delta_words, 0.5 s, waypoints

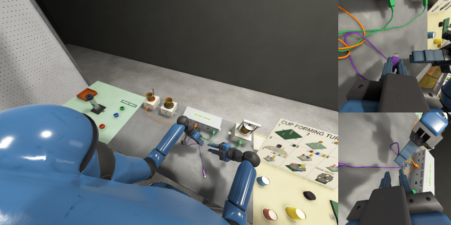R 268 715 283, -58 63 51, -7 -67 74, 26. L 213 730 322, 58 77 -25, 45 -57 -69, 17. Base. Camera 815, 0 78 63, 100 0 0

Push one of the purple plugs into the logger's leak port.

R left 16 down 14 near 47 tipnear 21 cw 23 tipleft 4 L left 56 down 18 away 96 tipaway 14 ccw 15 tipleft 14 close 16
